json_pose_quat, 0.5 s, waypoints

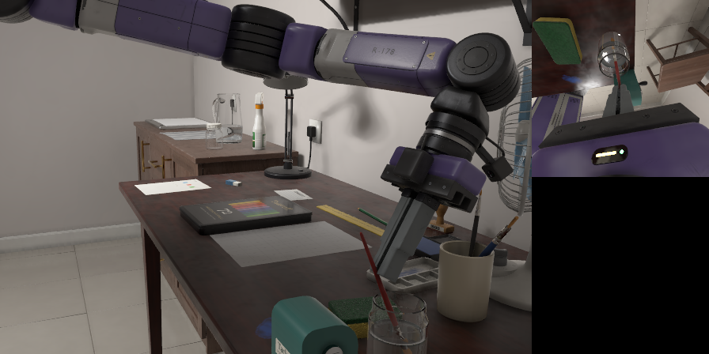R 876 2 145, -34 -40 -85, 76 -64 0, 4. Camera 963 -589 375, -37 91 -21, 93 38 0
{"arm": {"position": [0.876, 0.002, 0.145], "rotation": [0.113, 0.873, 0.406, -0.244], "gripper": 0.004}}

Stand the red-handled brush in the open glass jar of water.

{"arm": {"position": [0.878, 0.004, 0.132], "rotation": [0.113, 0.873, 0.407, -0.243], "gripper": 0.030}}
